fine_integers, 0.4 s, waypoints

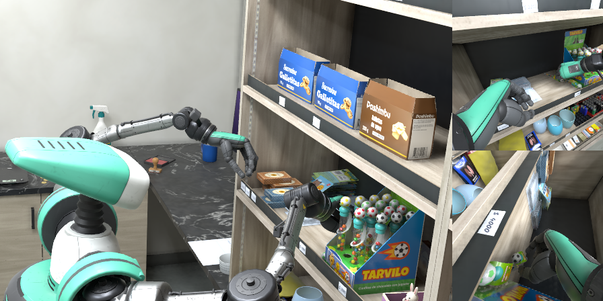R 653 -74 42, 74 -27 -62, 34 94 -1, 18, tips 15 24 125, 15 70 125, 6 43 74, -10 40 66, -21 39 60. L 472 196 124, 20 -56 -81, -95 10 -30, 5, tips 15 -37 125, 21 -57 125, 4 -57 125, -13 -57 122, -28 -60 109. Base. Camera -201 -1465 745, 33 89 -30, 94 -33 5
65291,-7444,4209,3858,22095,-1993,1804,1493,2368,12459,1514,7004,12520,615,4339,7437,-957,4017,6572,-2112,3932,5951,47203,19646,12394,17787,-21614,8629,517,1467,-3677,12451,2118,-5713,12520,410,-5674,12510,-1250,-5717,12181,-2781,-5964,10943,0,0,0

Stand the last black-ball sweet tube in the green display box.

65659,-6689,3025,3211,22058,-1670,1803,1458,2366,12459,1498,7017,12516,608,4347,7395,-966,4011,6483,-2093,3932,5965,47171,19637,12411,17783,-21616,8631,531,1457,-3668,12407,2116,-5720,12519,411,-5692,12519,-1252,-5711,12183,-2778,-5938,10944,-4,3,0
